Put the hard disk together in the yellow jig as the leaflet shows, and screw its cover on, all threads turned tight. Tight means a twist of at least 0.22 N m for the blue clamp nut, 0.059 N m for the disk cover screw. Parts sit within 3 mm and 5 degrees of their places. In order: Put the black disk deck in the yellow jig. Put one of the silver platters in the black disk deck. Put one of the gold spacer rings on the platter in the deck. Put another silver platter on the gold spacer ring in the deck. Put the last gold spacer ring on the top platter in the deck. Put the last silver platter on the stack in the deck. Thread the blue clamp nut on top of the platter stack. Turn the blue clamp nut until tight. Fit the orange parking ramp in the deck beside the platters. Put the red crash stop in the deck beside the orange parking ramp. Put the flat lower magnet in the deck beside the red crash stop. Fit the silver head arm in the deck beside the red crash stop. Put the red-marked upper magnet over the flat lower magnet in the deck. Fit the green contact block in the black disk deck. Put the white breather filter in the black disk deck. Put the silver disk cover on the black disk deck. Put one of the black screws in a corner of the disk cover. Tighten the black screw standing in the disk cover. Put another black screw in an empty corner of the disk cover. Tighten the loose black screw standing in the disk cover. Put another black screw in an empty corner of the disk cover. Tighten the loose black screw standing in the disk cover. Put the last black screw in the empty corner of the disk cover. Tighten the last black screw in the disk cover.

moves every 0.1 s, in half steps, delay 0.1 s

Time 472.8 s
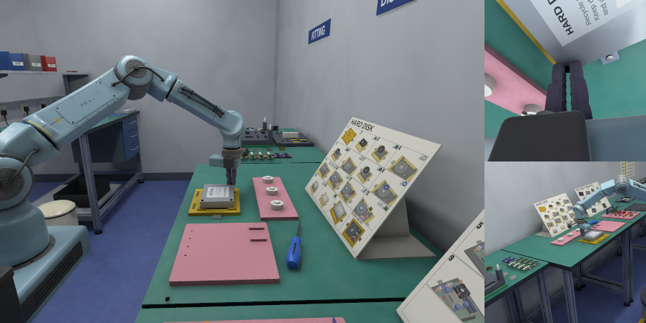C517 R494585482501600500407501538005e424497461

R499504497498604499500
R499504497500590500500
R498504499499566502500
R498504499497542501500
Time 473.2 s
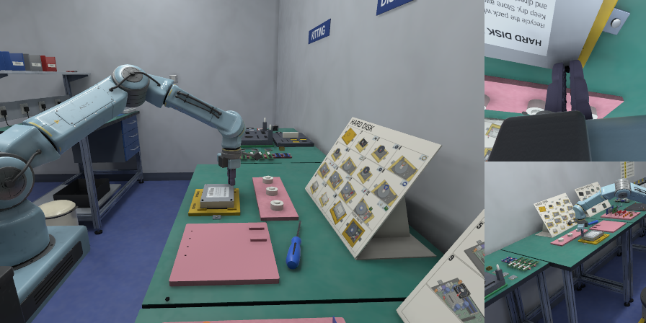C517 R493585482501600500450501587005e419502467

R498504499500520500500
R500504500500508500500
hold
hold
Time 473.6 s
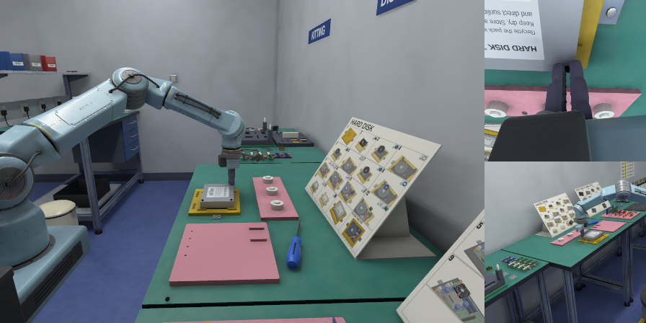C517 R493585482501600499469501595005e418504469

R502502496500498500510
R502498495500494500500
R502498495500470500500
R503498497500440500500
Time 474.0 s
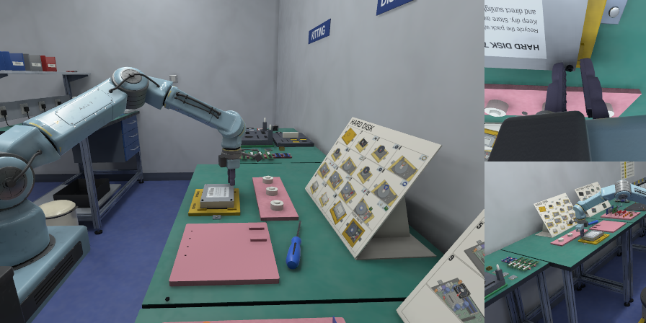C517 R493585481501600500468501595016e418504469

R506498501500414500500
R505498504500394500500
R504498506500386500500
R503498508500386500500
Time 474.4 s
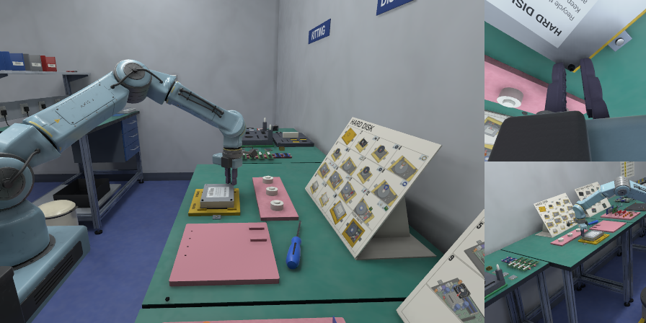C517 R494584481501600500414501551016e422499464

R503500508500384500500
R500498509500386500500
R497500507500386500500
R497500507500386500500
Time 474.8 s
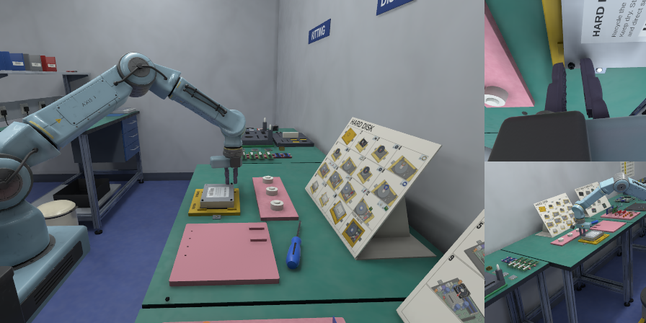C517 R495584483502600500406501467016e427495457

R496500505500386500500
R496498505500386500500
R492498503500386500500
R492500503500388500500
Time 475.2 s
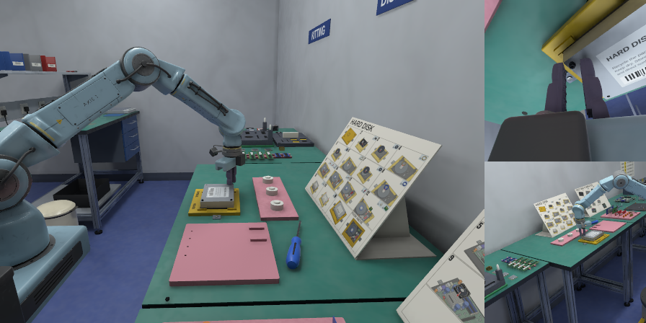C517 R494584484501600500463500407016e431491451

R493500501500386500500
R494500499500386500500e524492465
R493500497500384500500
R494500495498386499500
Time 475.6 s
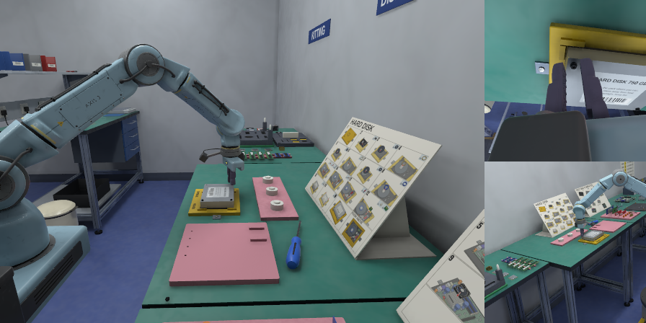C517 R492585484501600500547500412016e436489444

R494500495499386497500
R496500494500386500500
R499500493500386500500
R499502493500386500500
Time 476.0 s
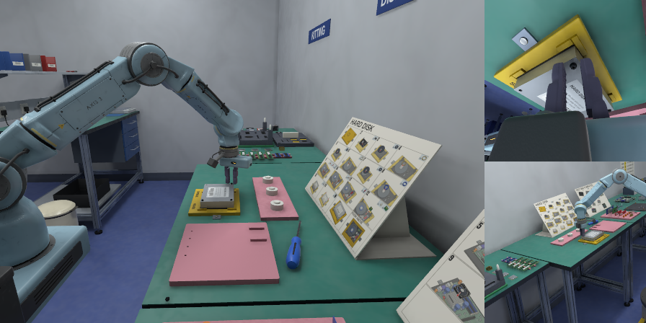C517 R491585482501600499598499478016e441488437

R499500493500386500500
R501500492500386500500
R505502494500386500500
R507502494500390500500
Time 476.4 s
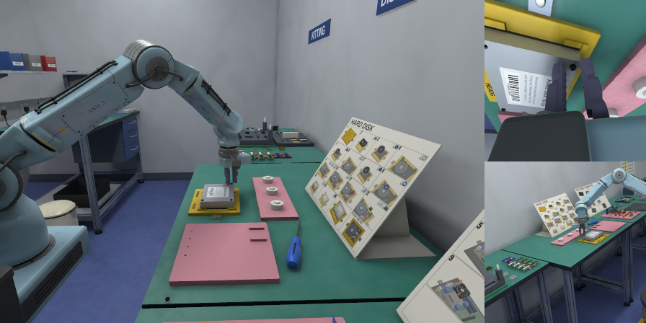C517 R491585481501600499580500560016e446489430

R507500494500392500500
R506500496498392499500
R505502498498402499500e522516475
R504502500500416500500
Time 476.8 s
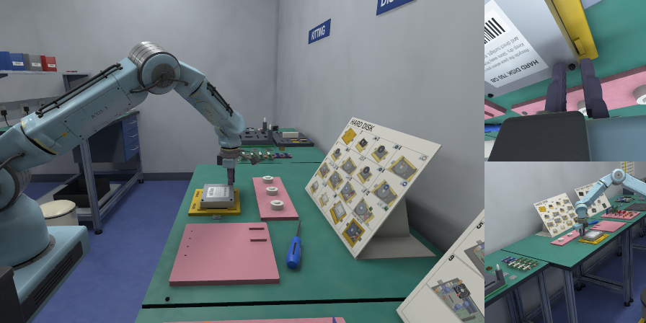C517 R493586480502600499512501599016e450491425

R506502501500436500500
R503500503500458500500
R499502502500480500500
R500502500500494500500
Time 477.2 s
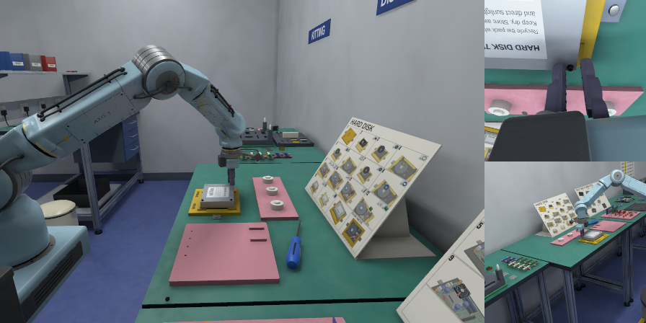C517 R493586480502600499470501595016e454494422

hold
hold
R499500502499500502495
R500498504501500503484
hold
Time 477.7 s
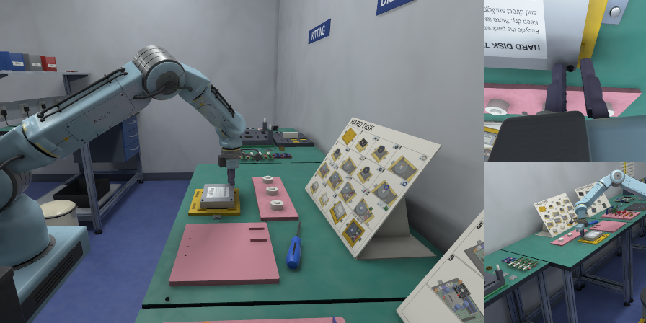C517 R493586480501600499468502595015e454494422

hold
R500500500
hold
hold
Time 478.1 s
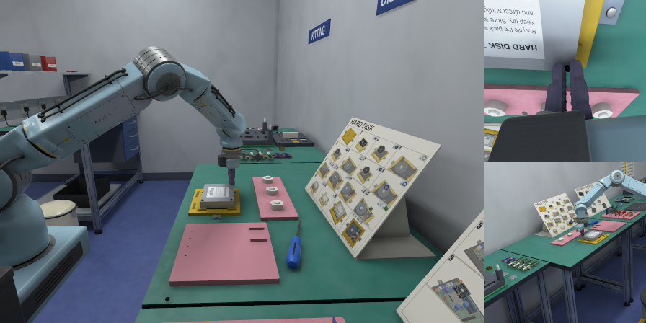C517 R493586481501600500469501595005e454494422

R500500500500504500500
R500500500500528500500
R500502500500558500500
R498502499500584500500
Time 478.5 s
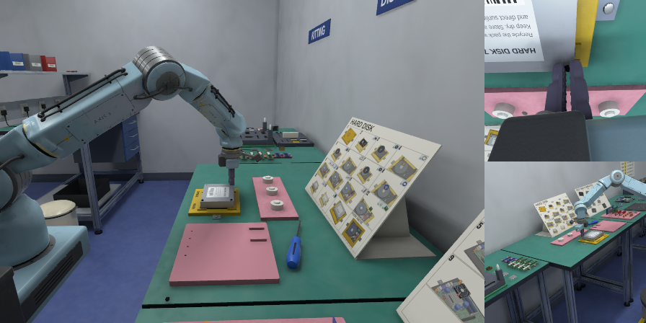C517 R493586481501600499483501599005e454494422

R498502499498600499500
R498502499497608501500
R497502501500610500500
R499502502498610499500
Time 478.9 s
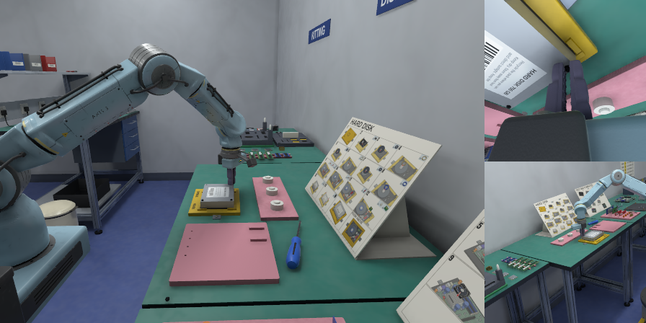C517 R493586481500600499555501583005e450492427

R499502502498612499500
R499502502498614499500
R499502502500614500500
R499502502500614500500
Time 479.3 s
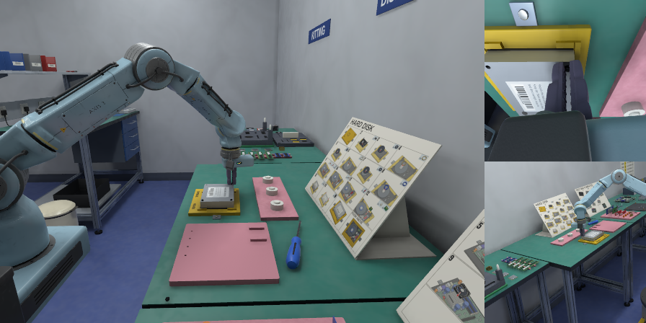C517 R492586482500600499599500514005e445490433

R502502501497614501500e481500527
R502502501497614501500
R502502501497616501500
R500502500497614501500
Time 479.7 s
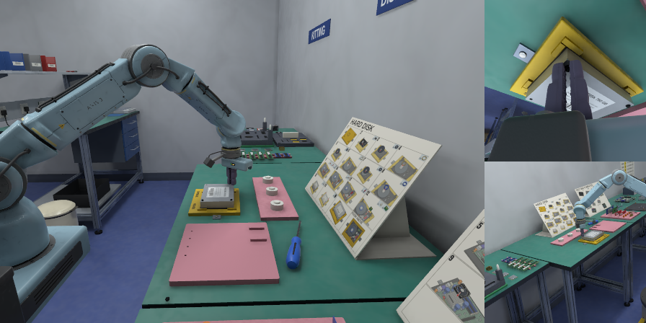C517 R493586482500600500575500433005e441489438

R501502498498614499500
R501502498498616499500
R501502498499614502500
R501502498499614502500
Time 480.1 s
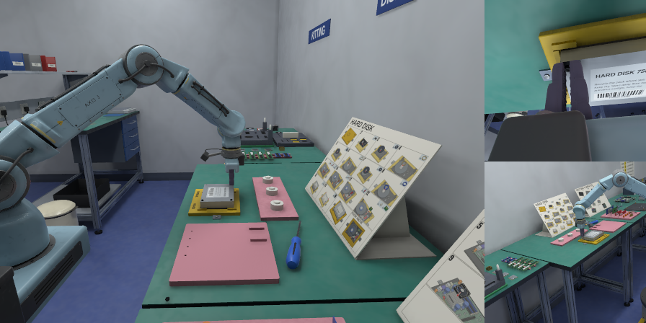C517 R493585482501600500498500400005e435490445

R502502496497614501500
R502502496497614501500
R502502496497614501500
R502502496498614499500e481516529
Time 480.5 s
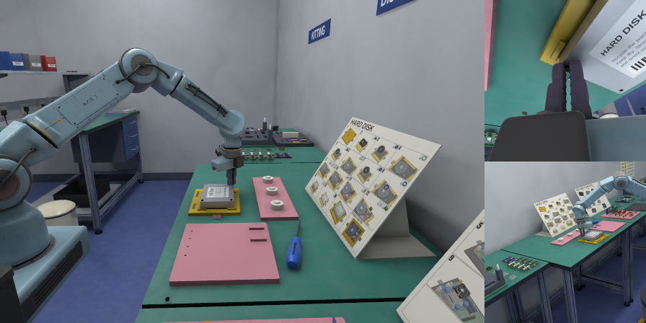C517 R494585482500600499423500437005e430492452

R502502496498614499500
R500502496500614500500
R500502496500614500500
R499502497498614499500
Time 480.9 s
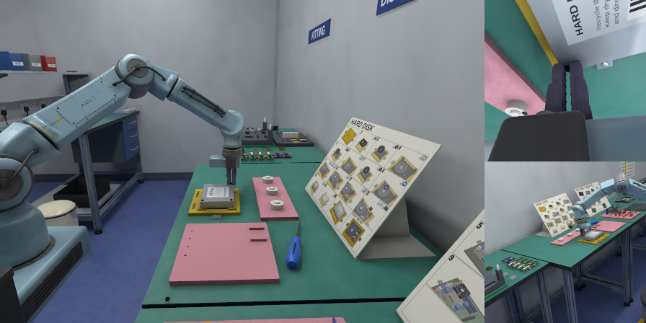C517 R494585482500600500402500518005e425496459

R499502497498614499500
R499502497498604499500
R499502497498588499500
R501502498498564499500
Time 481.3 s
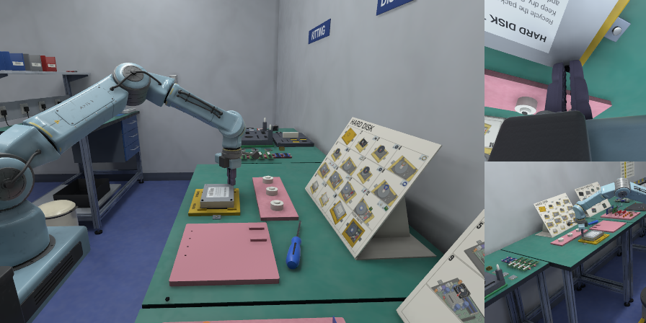C517 R493585482501600499444501583005e420501466

R501502498498542499500
R501502498500522500500
hold
hold
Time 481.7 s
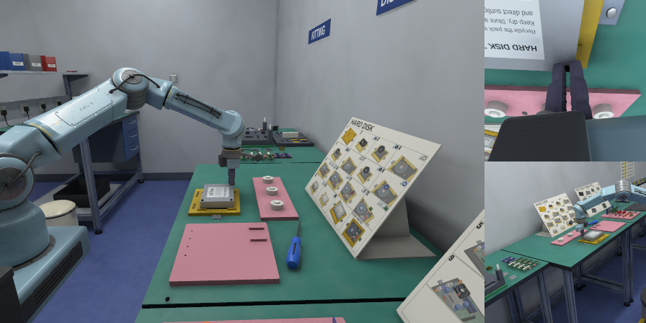C517 R493585482500600499469501595005e418504468

R502500496499498497510
R502498495499494497500
R503498497501470498500
R504498500500442500500
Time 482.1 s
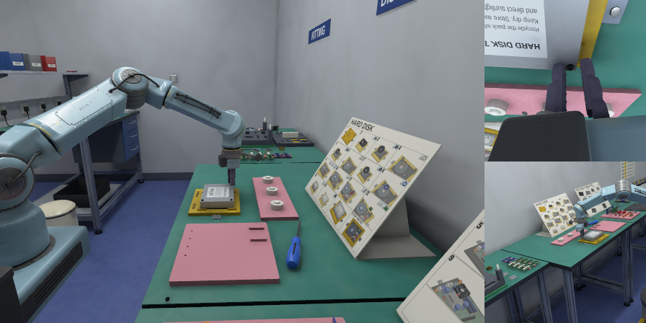C517 R494584481502600499465501594016e418504468

R504498500500414500500
R505498504500394500500
R504498506500388500500
R503498508500386500500
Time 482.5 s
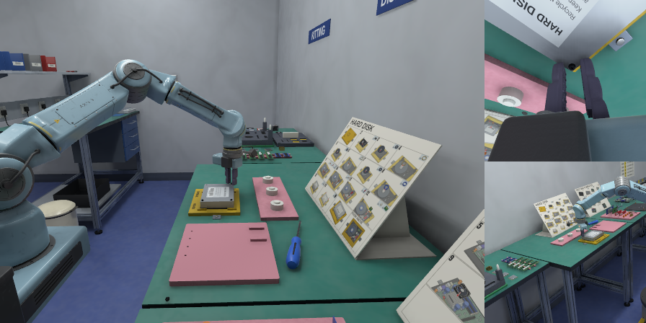C517 R495584481502600500414502551016e422499464

R501500507500384500500
R500500509500386500500
R499500508500386500500
R497498507500386500500
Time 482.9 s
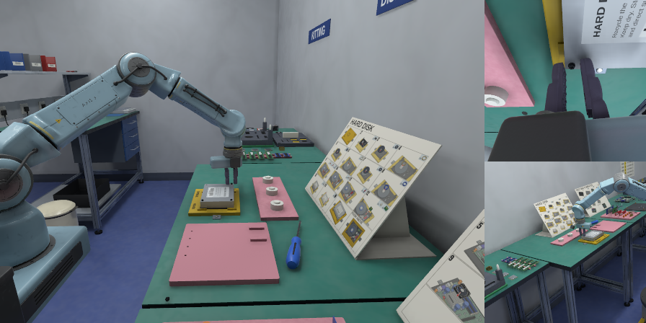C517 R495585483502600500406502467016e427495457

R496498505500386500500
R493498506500386500500
R494500504498388499500
R493502501498386499500e524490467
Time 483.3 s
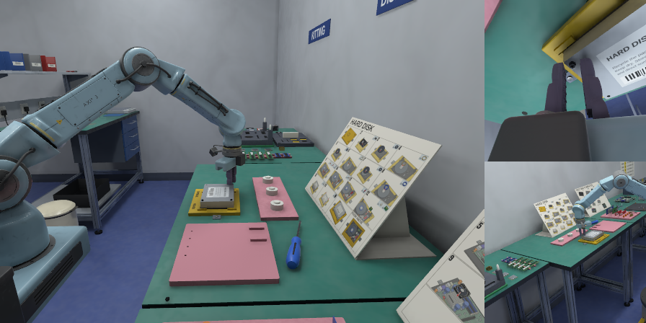C517 R494584484501600500463501407016e431491450

R493500501500386500500
R494498499500386500500
R492500499498386499500
R494500495498386499500
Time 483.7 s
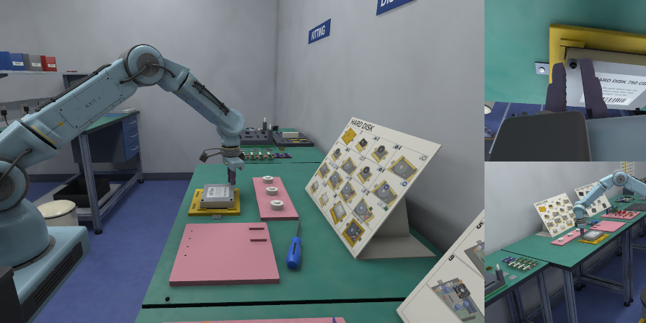C517 R492585484501600500547499412016e436489443

R496500494500386500500
R496500494500386500500
R497500492500384500500
R499500493500386500500
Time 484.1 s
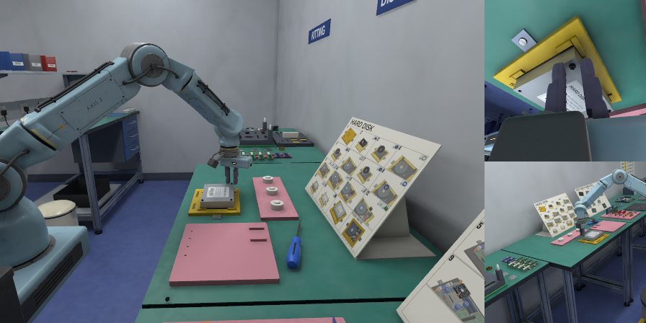C517 R491585483501600499598499478016e441488437

R501502492500386500500
R503502493500386500500
R503500493500388500500
R505500494498392499500
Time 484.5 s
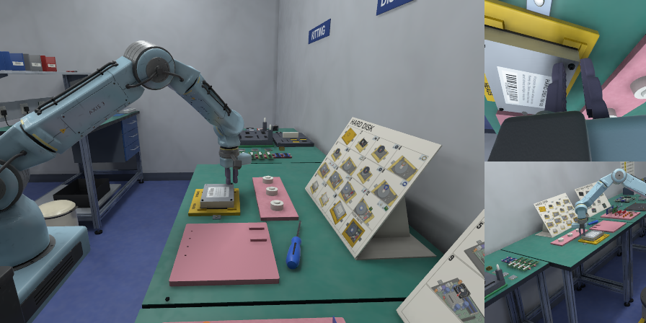C517 R492585481501600499580500560016e446489430

R506502496498392499500
R508502497500392500500
R505500498500400500500e524514471
R505500498500414500500
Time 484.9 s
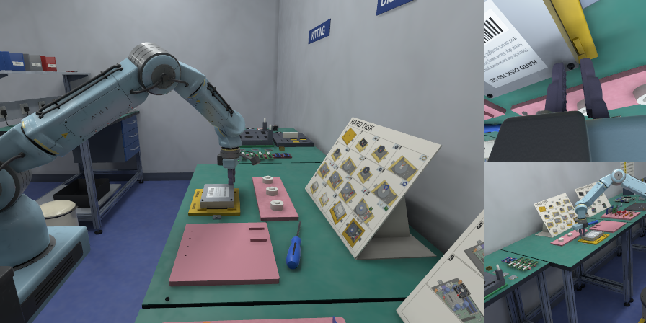C517 R493586480502600499512501599016e450491425

R504502502500438500500
R503502503500460500500
R501502503500478500500
R500502500
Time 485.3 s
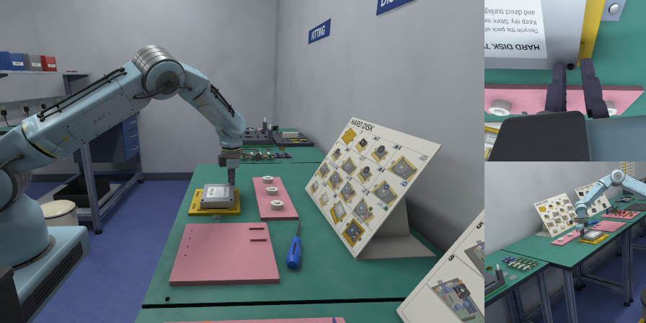C517 R494586480502600499470501595016e454494421

R500500500
hold
R500500500500500500495
R499500502499500502500
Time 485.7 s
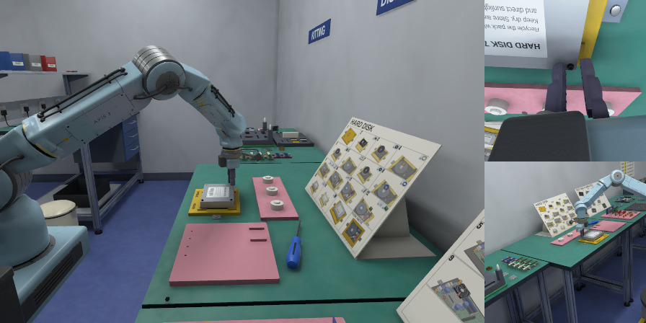C517 R494586480502600499469501595016e454494421

R498500504499500502484
hold
R498500499
R500500500
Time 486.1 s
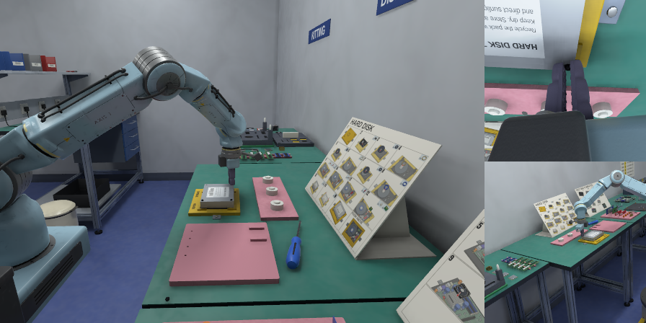C517 R493586481501600499468501595006e454494422

R500500500499502502500
R498502499500524500500
R498502499500552500500
R498502499500578500500
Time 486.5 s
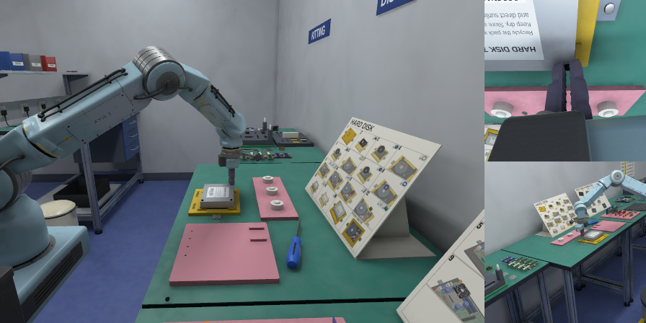C517 R493586481501600499480501598005e453494422

R498502499500598500500
R497502501500608500500
R497502501500610500500
R497502501497610501500
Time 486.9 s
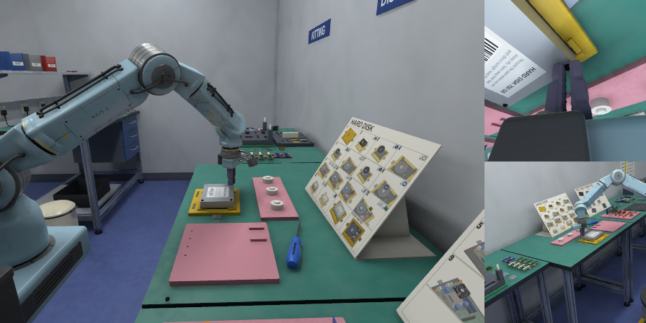C517 R493586481501600500551500586005e450492426

R499502502497614501500
R499502502498614499500
R499502502498614499500
R501504503498614499500e482498525
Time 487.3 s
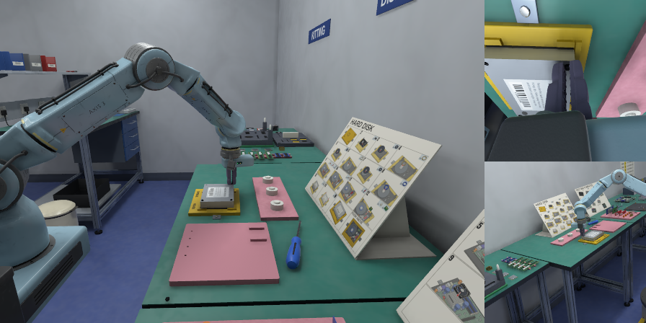C517 R492586481500600499598500518005e445490432

R501504503498616499500
R501504503498616499500
R502504501499614502500
R502504501499614502500
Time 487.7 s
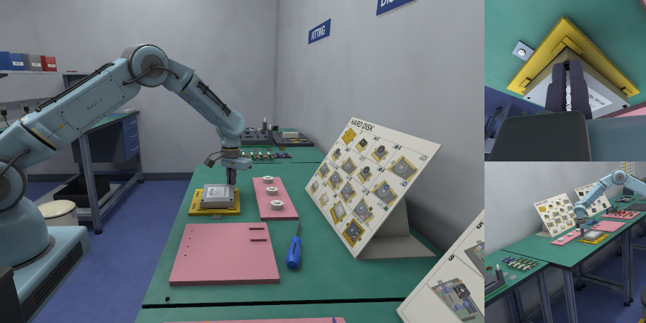C517 R493586482500600499578499437005e441489438

R502504501497614501500
R503504499497616501500
R503504499497616501500
R503504499497614501500
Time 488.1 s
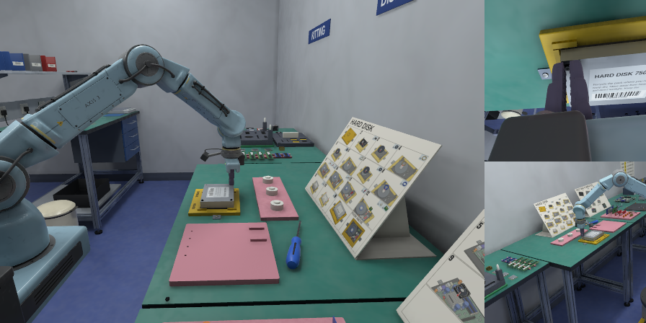C517 R493585482500600500502500400005e436490445

R503504497498614499500
R502504496498614499500
R502504496497614501500
R500504496499616502500
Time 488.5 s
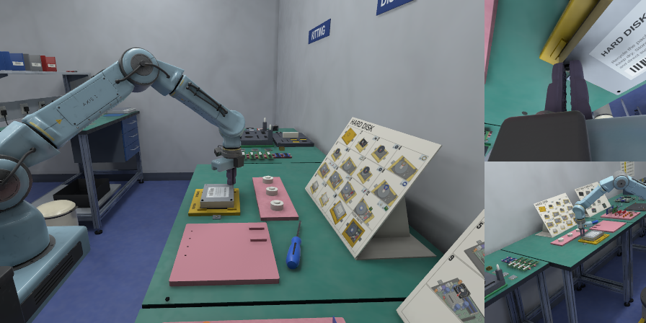C517 R494585482501600500426500433005e430492452

R500504496498616499500
R500504496498614499500
R500504496497614501500e481520529
R498504495499614502500
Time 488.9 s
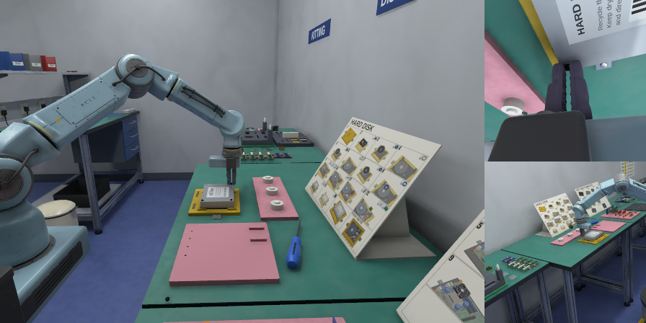C517 R494585482501600499401501513005e425496459

R498504495498614499500
R497504497498604499500
R499504497498590499500
R499504497498570499500
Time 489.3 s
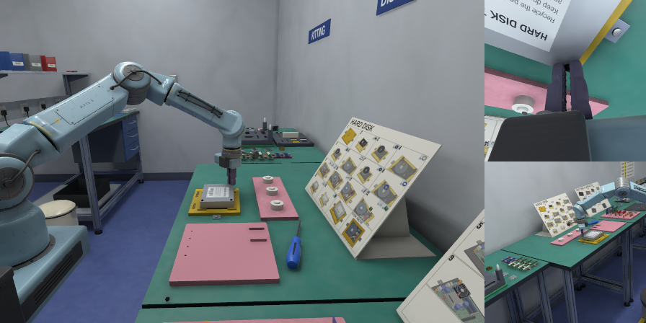C517 R493585482501600500441501581005e420501465

R499504497498546499500
R499504497500524500500
R501504498499510502500
hold
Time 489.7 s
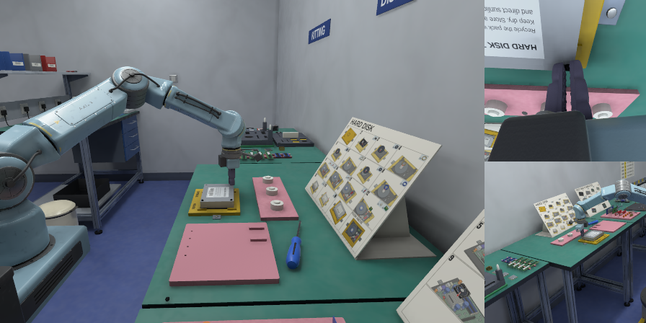C517 R493585482501600500468501595005e418504468

hold
R502500496501498498510
R502498495501494498500
R502498495501470498500
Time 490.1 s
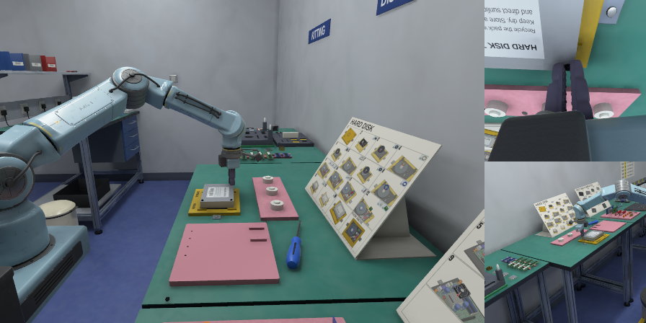C517 R494585481501600500468501595009e418504468

R503500497500442500500
R504498500500414500500
R505498504500394500500
R504498506500386500500
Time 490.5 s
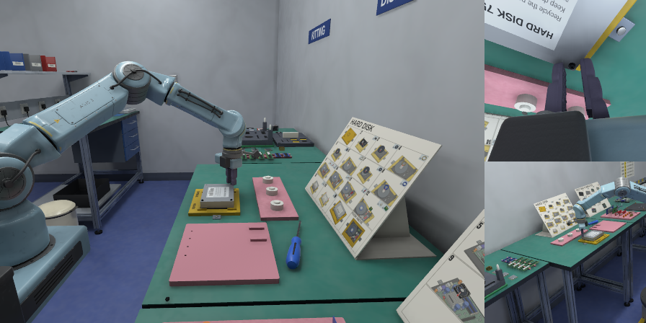C517 R494584481502600500427501568016e421500465

R503500508500386500500
R501500507500384500500
R500498509500386500500
R499498508500386500500
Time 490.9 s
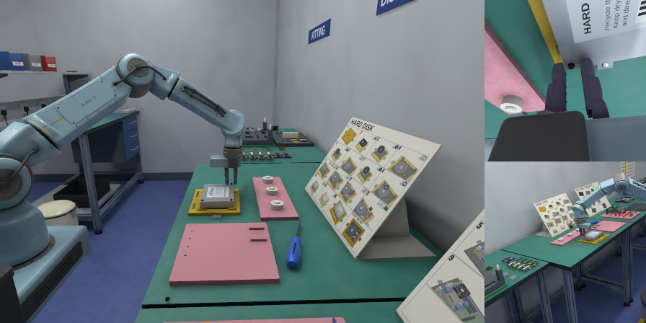C517 R495585482501600500401501489016e426495458

R497500507500386500500
R496500505500386500500
R496498505500386500500
R494500504500386500500
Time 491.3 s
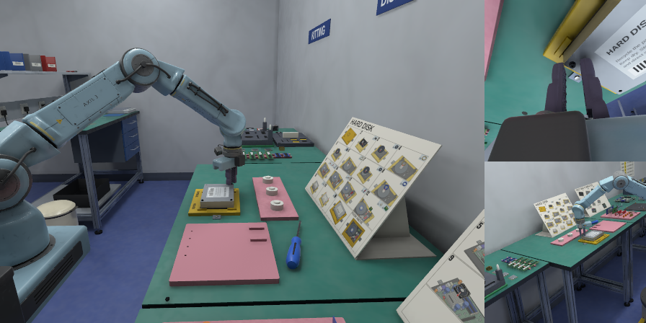C517 R494584484501600500445501417016e431492452

R492500503498386499500
R491500500498386499500
R492500499500386500500
R495500496500386500500
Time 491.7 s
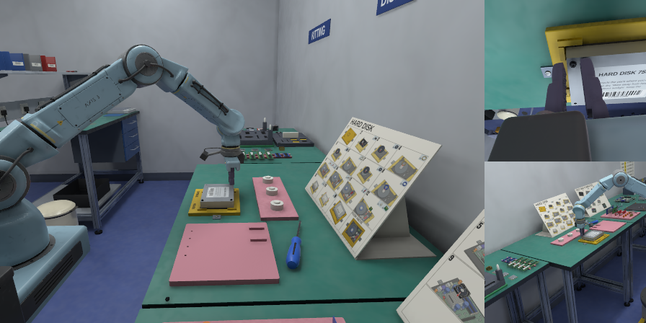C517 R493585484501600499516499401016e435490446

R495500496500386500500e524494460
R494500495500384500500
R496500494500384500500
R498498495500388500500
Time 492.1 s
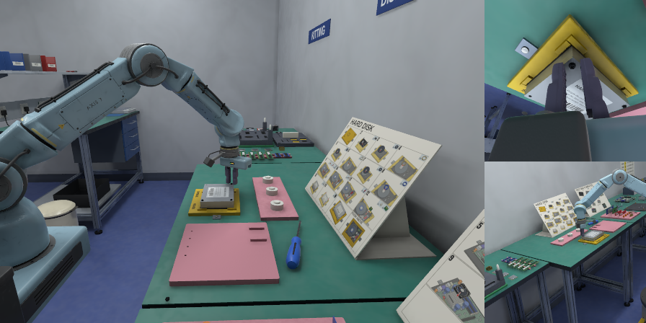C517 R491585483501600499591499459016e440489438

R499500493500388500500
R501502492501386498500
R501502492501386498500
R503500493498388499500
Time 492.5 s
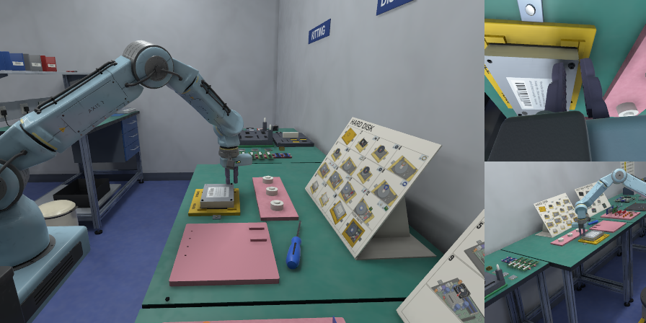C517 R491585481502600499591499541016e445489431

R505500494498390499500
R506502496500392500500
R506502496500392500500
R508500497500400500500
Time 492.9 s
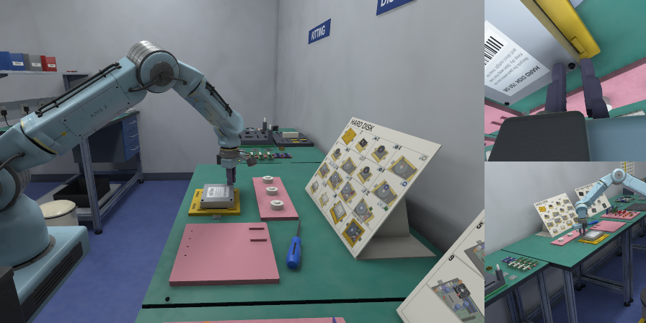C517 R492586480502600499531500595016e449490426

R507500499500414500500
R504502502500436500500
R501502503498458499500
R501502503498480499500
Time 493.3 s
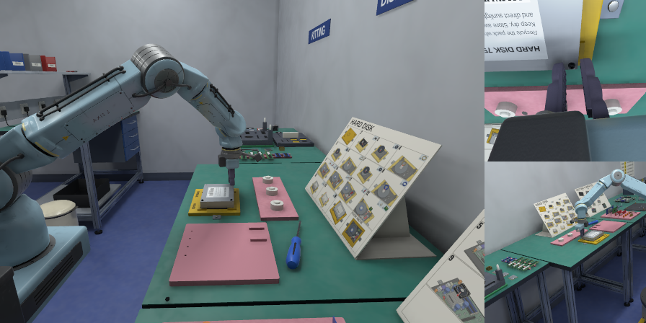C517 R493586480502600500474501597016e453493422

hold
R500500500
hold
R500500500500500500495
R499500502501500503500
